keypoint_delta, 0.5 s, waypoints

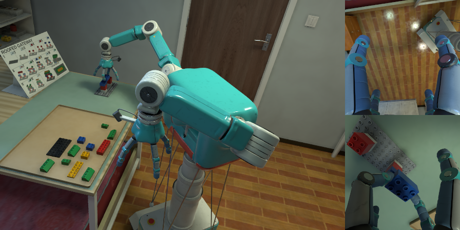R -309 817 1573, 0 100 1, -16 1 -99, 41, tips 0 -27 122, 75 0 122, 0 27 122, -76 0 121. L -3 522 566, 0 100 -1, -47 0 88, 126, tips 0 73 123, 73 0 123, 0 -73 123, -73 0 123. Base. Camera 1702, 8 55 83, 99 -14 0

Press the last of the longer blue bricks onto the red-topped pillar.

R500514609498499485502499515t500523489i500500500m500467481r499500500 L500500500 B500500500
